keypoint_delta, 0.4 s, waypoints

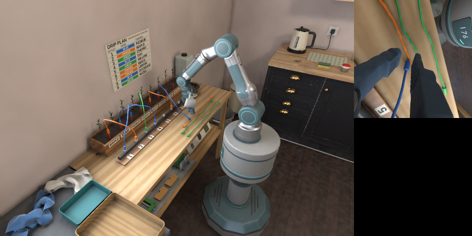R 100 938 1327, 25 96 -11, 32 -19 -93, 24. Base. Camera 1001, -1 60 80, 100 1 0

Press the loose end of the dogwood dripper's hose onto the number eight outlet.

R495524492507499501506499500
